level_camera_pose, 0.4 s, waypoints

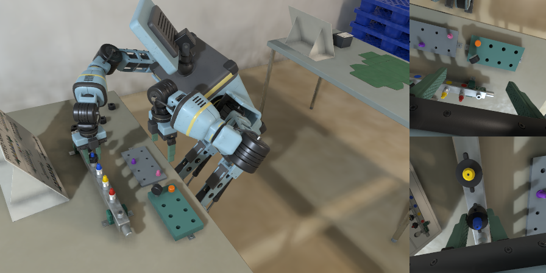R -357 898 1007, 1 100 0, 81 -1 59, 33. L -83 737 899, 0 100 0, 52 -1 -85, 110. Base. Camera 994, 5 60 80, 100 -8 0
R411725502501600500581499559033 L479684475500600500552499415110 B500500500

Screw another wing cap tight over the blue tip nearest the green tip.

R411725502501600500581499558058 L479684475500600500553500415110
